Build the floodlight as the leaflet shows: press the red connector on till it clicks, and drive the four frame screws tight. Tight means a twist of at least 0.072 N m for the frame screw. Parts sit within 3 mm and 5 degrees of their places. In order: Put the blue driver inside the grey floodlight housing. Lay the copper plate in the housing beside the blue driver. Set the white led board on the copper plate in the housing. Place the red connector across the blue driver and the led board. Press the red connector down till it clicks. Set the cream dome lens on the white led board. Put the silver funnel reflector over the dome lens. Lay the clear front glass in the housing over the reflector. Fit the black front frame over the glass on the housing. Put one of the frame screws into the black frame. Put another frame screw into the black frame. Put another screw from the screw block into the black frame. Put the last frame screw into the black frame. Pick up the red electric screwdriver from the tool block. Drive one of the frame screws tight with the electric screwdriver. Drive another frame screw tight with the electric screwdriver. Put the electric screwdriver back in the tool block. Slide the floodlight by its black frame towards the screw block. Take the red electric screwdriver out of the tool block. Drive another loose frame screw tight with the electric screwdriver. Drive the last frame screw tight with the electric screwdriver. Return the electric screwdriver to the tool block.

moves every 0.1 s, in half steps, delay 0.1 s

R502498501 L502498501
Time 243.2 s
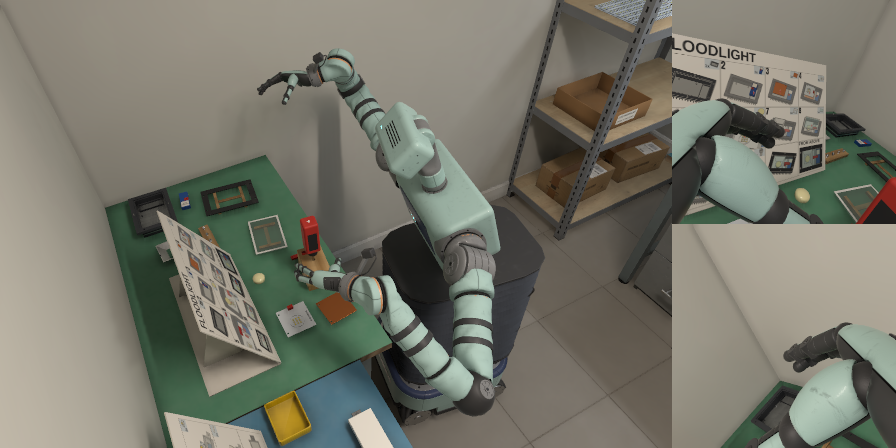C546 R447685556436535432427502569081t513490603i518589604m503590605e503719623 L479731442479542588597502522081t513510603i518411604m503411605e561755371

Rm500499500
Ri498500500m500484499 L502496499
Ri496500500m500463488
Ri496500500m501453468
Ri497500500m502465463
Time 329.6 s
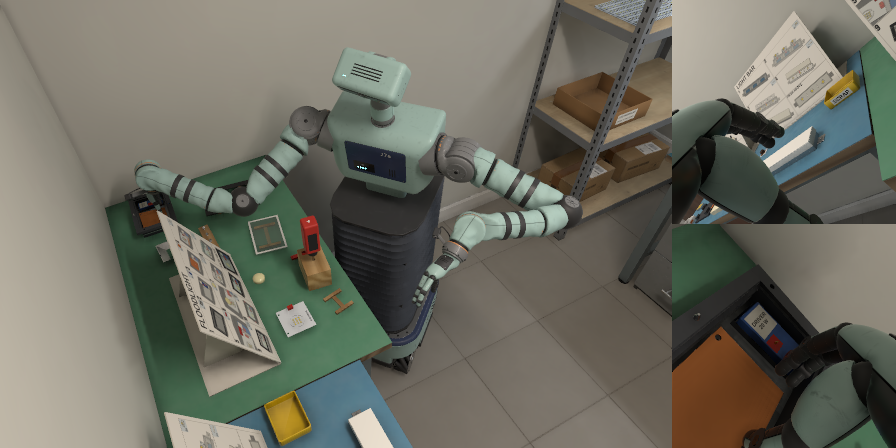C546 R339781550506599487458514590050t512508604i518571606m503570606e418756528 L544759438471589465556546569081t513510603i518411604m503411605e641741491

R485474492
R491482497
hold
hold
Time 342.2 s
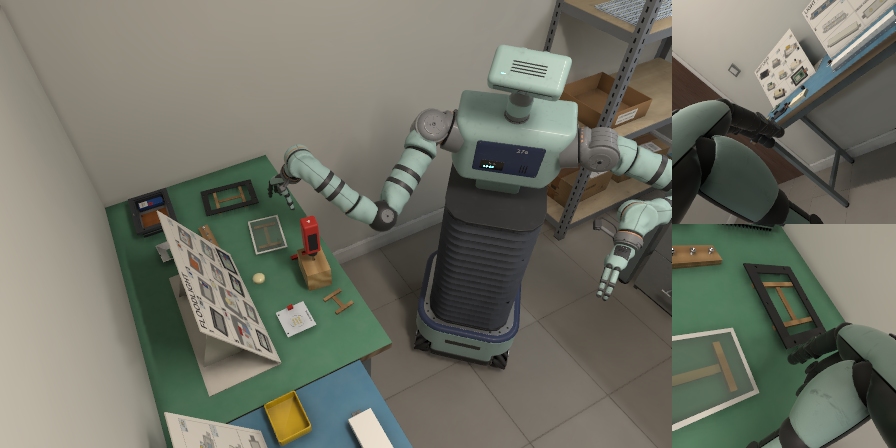C546 R445763533501599489427508568061t513490603i513589604m505537562e521759510 L655759441476589461546546576081t513510603i518411604m503411605e743741506

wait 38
R521486508504498505500t500508502i500491502
R546472513508496512500t500514502i500486502
R566460520511492517500t500515501i500485501
R582452522515490521500t500511500i500488500
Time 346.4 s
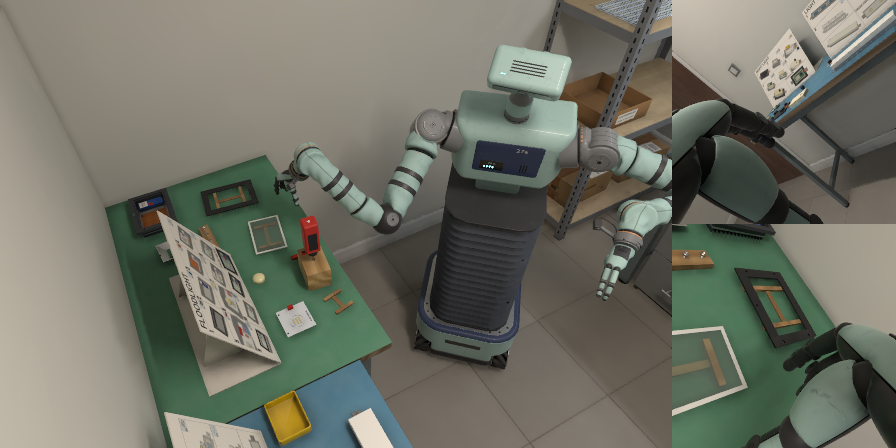C546 R452759535495600493425501566046t513499605i513578606m505537562e525761510 L655759441476589461546546576081t513510603i518411604m503411605e743741506

R591450519516490520500t500509500i500489500
R595450511518486520500t500511500i500488500e550538508
R594450495522482517500t500511500i500490500e549534510
R591452477523480514500t500509500i500495500e549526504
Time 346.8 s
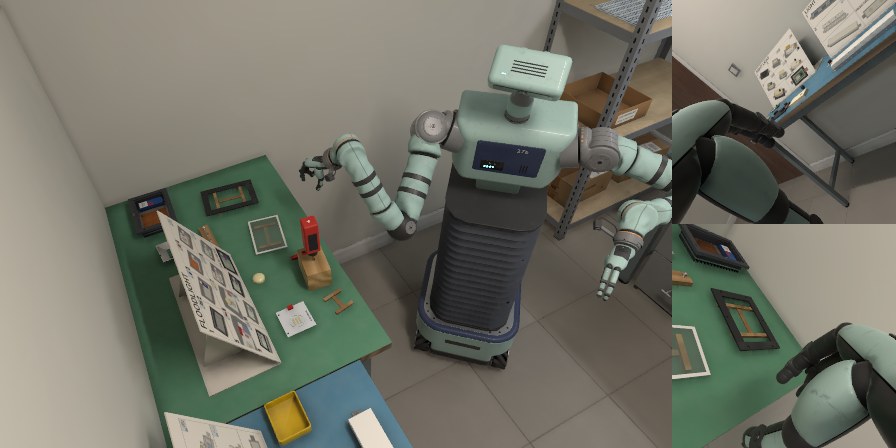C546 R472748538478597505420479557025t513512605i513563606m505537562e536770511 L655759441476589461546546576081t513510603i518411604m503411605e743741506

R583460456523476508500t500501499i500496499e549516498
R572468439523472501500t500506498i500491498m500500498
R558474422522470498500t500502500i500498500m500499500
R546482409519470492500t500507499i500495499m500500499
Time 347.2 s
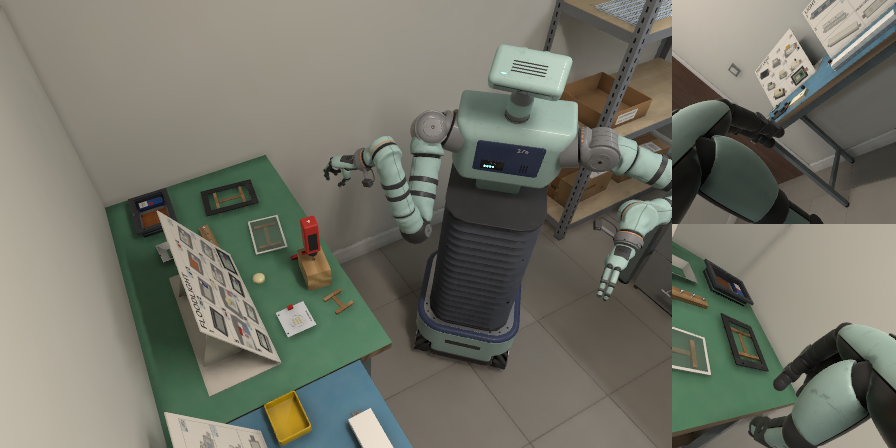C546 R489739527470594516413466535014t513519604i513555604m505537561e547774511 L655759441476589461546546576081t513510603i518411604m503411605e743741506

R533490400517472489500t500499501i500504501m500500501e532484480
R524494397519472486500e514482483
R519496396518472484500e507478481
R517498395516472483500e508472477
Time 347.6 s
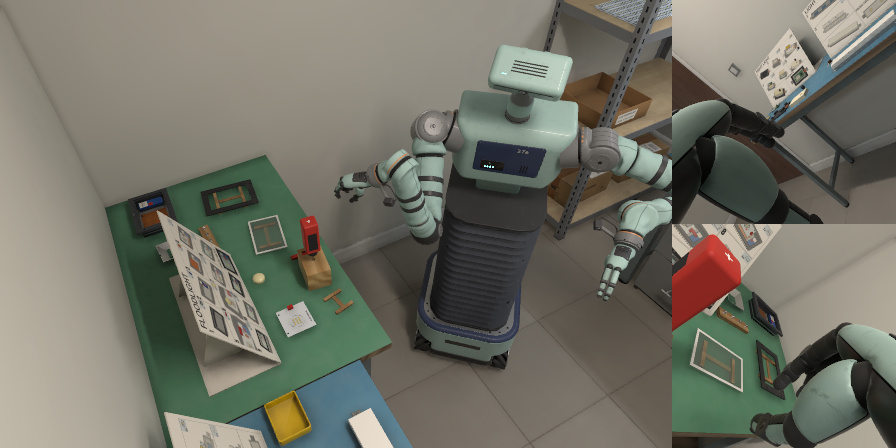C546 R496738504473593524405470511015t513520605i513558605m505536562e554771507 L655759441476589461546546576081t513510603i518411604m503411605e743741506

R510502395516472483500e508470477
R504506394514472485500e505468475
R493514398514472485500e498470480
R479526402512472484500e487472483
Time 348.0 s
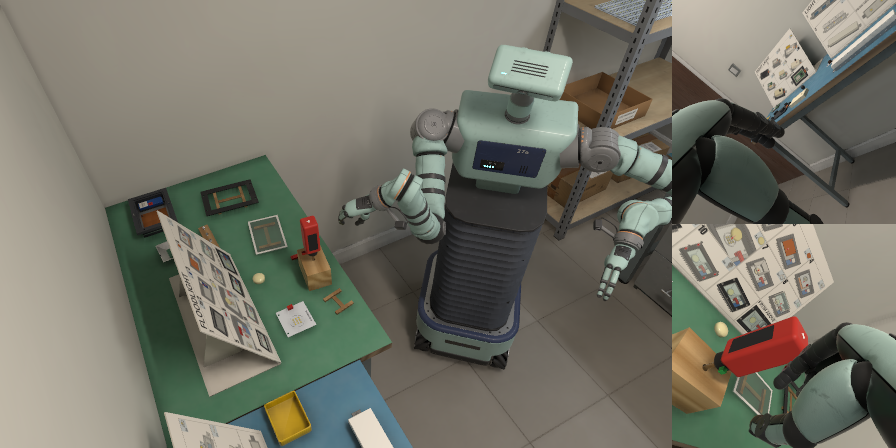C546 R498739481478592532403481488016t513519605i513559605m505536562e555764502 L655760441476589461546546576081t513510603i518411604m503411605e743741506

R462536413510472485500
R445546427507476488500
R430554446503480491500
R422558461500482494500
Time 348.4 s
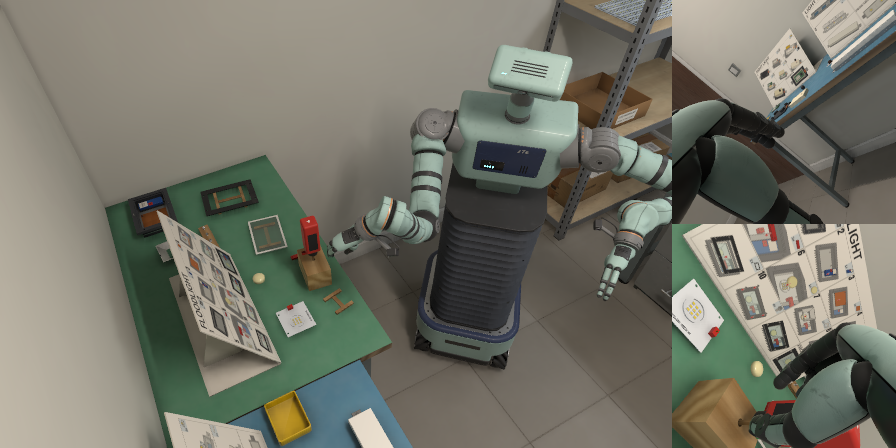C546 R489748462482591537405493470016t513519605i513559605m505536562e550759499 L655759441476589461546546576081t513510603i518411604m503411605e743741506

R419560472498486494500
R415562480498488494500
R413562482496490495500
R416562483496490495500
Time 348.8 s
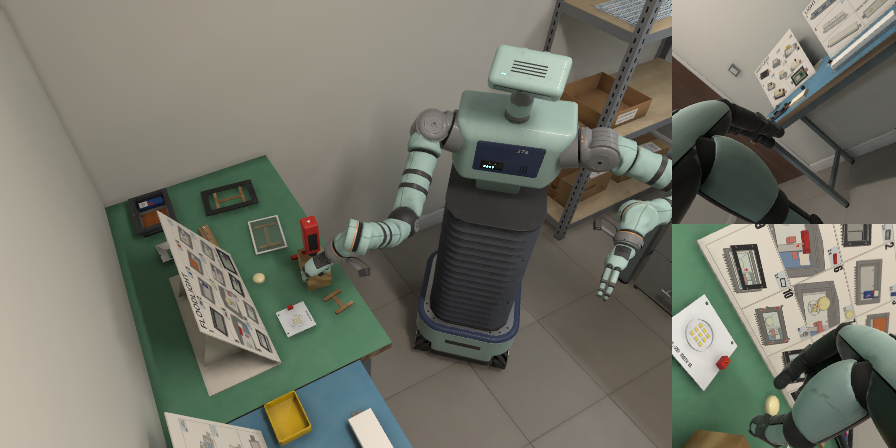C546 R468764455483592536408498460016t513519605i513559605m505536562e533758504 L655759441476589461546546576081t513510603i518411604m503411605e743741506

R425560487497490497500
R438558489497492497500
R463552494
R485540500
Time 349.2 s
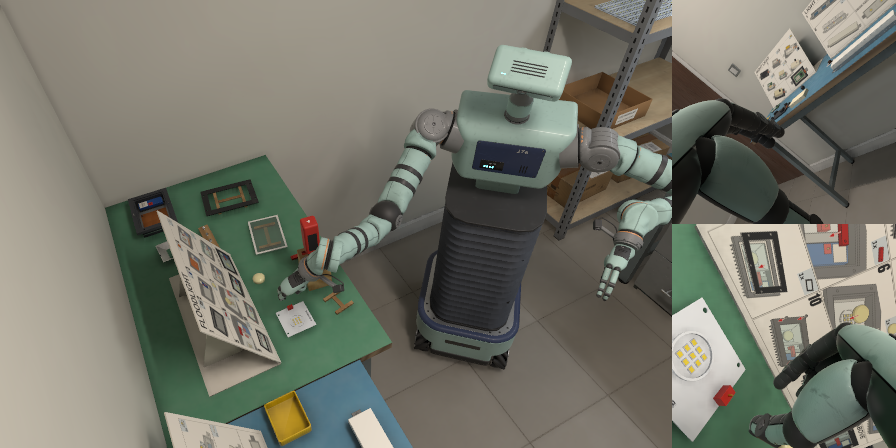C546 R455777452484592535410501456016t513519605i513559605m505536562e523755507 L655759441476589461546546576081t513510603i518411604m503411605e743741506

R496522501496498501500
R499506502
hold
hold
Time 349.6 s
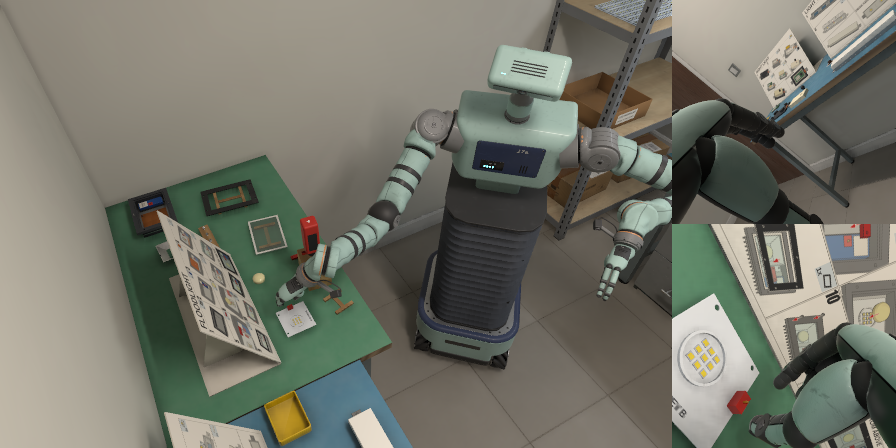C546 R455780452483593533411500455016t513519605i513559605m505536562e523757508 L655759441476589461546546576081t513510603i518411604m503411605e743741506

R501510502
R501524504
R501524504
R501518504
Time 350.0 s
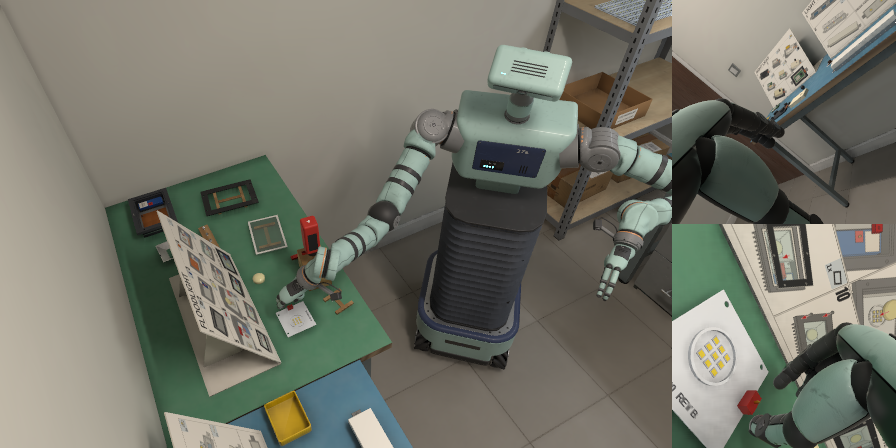C546 R455784452483593533411500455016t513519605i513559605m505536562e523758509 L655759441476589461546546576081t513510603i518411604m503411605e743741506

R501514502
R501512502
hold
hold
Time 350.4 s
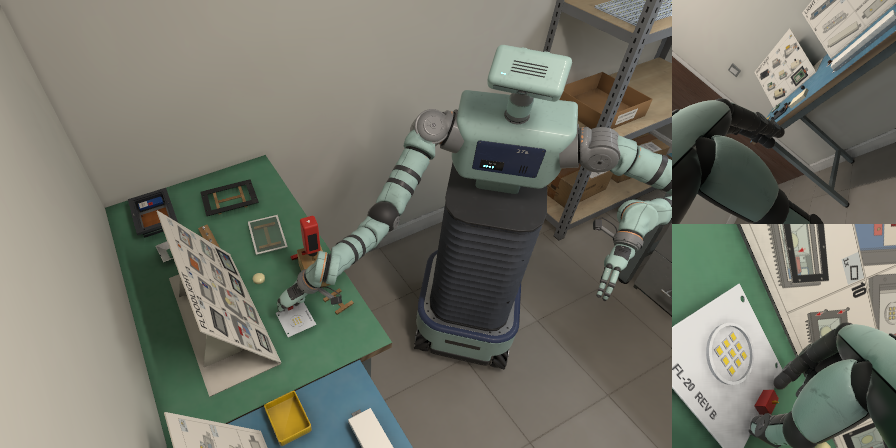C546 R455788452483593533411500455016t513519605i513559605m505536562e523759510 L655759441476589461546546576081t513510603i518411604m503411605e743741506

Rt500505500i500497500
Rt500507500i500495500
Ri500495500
Rt500506500i500495500
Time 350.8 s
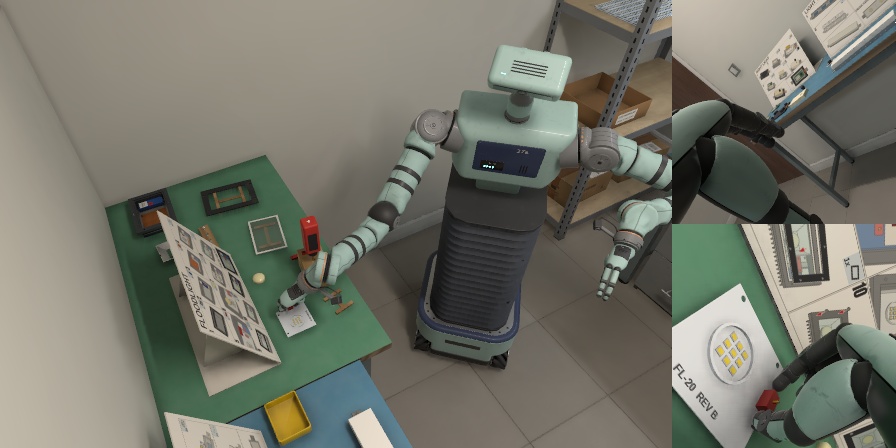C546 R455787452483593533411500455010t513524605i513556606m505536562e523759510 L655759441476589461546546576081t513510603i518411604m503411605e743741506

Rt500506500i500495500
Rt500506500i500494500
Rt501506498i501493498
Rt502517493i503483493m500500498
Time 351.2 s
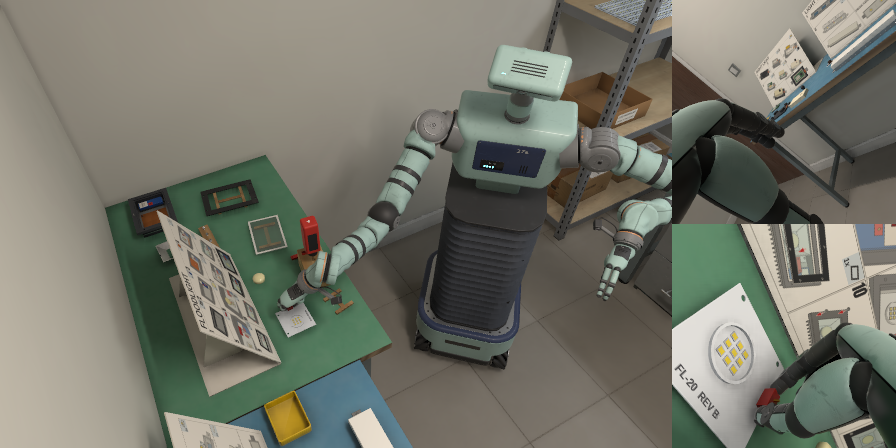C546 R455787452483593533411500455004t513528606i513553606m505536562e523759510 L655759441476589461546546576081t513510603i518411604m503411605e743741506

Rt503527487i505474487m500500497
Rt504529486i505473486
Rt504529486i505473486m500500497
hold
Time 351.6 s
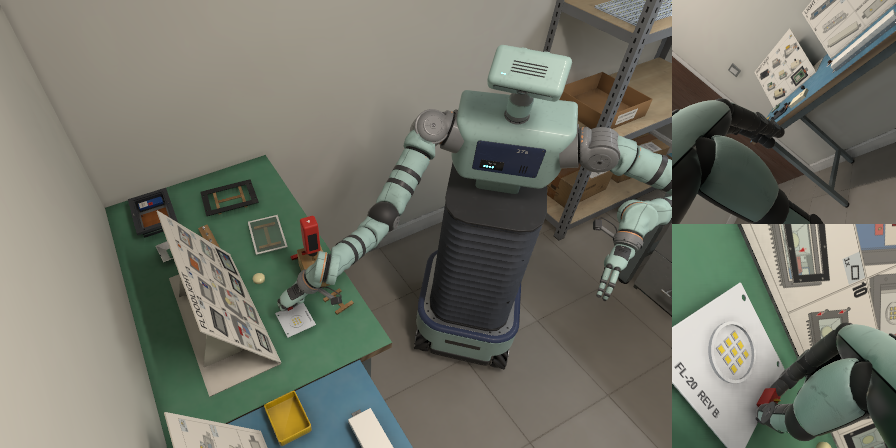C546 R455787452483593533411500455002t513529604i513551605m505537559e523759510 L655759441476589461546546576081t513510603i518411604m503411605e743741506

Rm500500497
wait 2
R501490502t503529486m500500498
R501484502
R501478504
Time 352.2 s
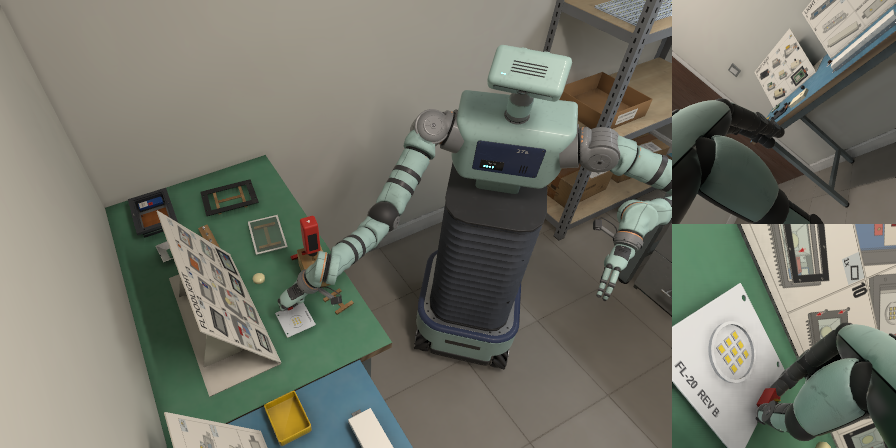C546 R455787452483593533411500455002t513529604i513551605m505537556e523759510 L655759441476589461546546576081t513510603i518411604m503411605e743741506

R501472504m500500498
R501470502
R501472502
R501482504t504529486m500501499
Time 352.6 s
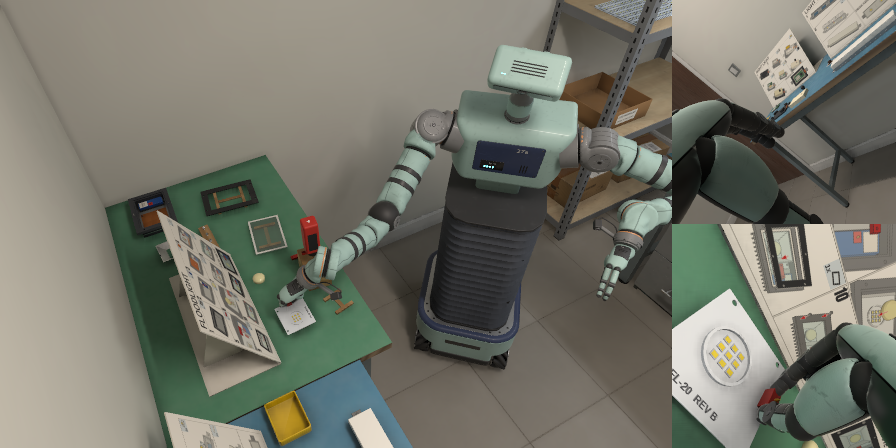C546 R455782452483593533411500455002t512529604i513551605m506537554e523758509 L655759441476589461546546576081t513510603i518411604m503411605e743741506

Re492494502
hold
hold
R519482507502502499500
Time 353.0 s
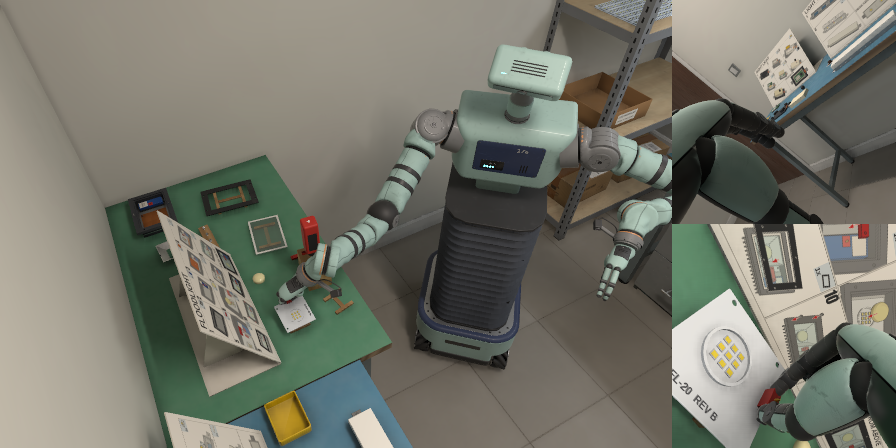C546 R455780452483593533411500455003t512529604i513551605m506538553e522757509 L655759441476589461546546576081t513510603i518411604m503411605e743741506

R541466513502506499500
R560452520500512500500
R572442524502514499500
R578436525504514499500
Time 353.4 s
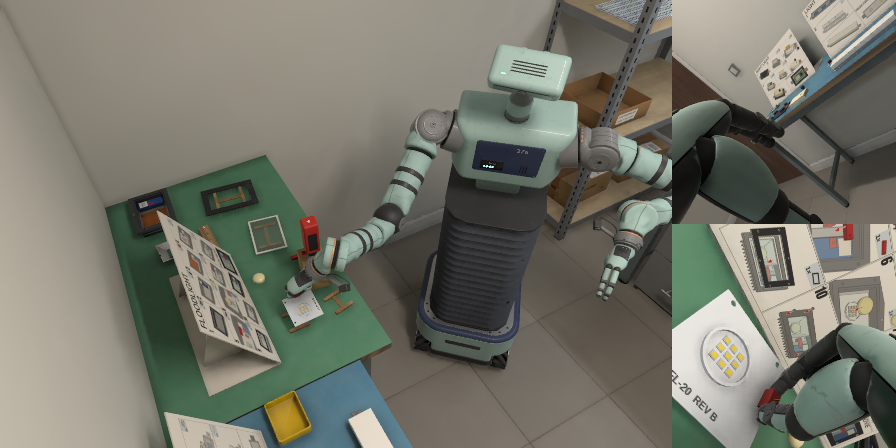C546 R463774454485593534409500459003t512529604i513551605m506538553e528760507 L655759441476589461546546576081t513510603i518411604m503411605e743741506

R582434524504516501500
R583432525504518501500
R582432530504518499500
R578434537504516499500
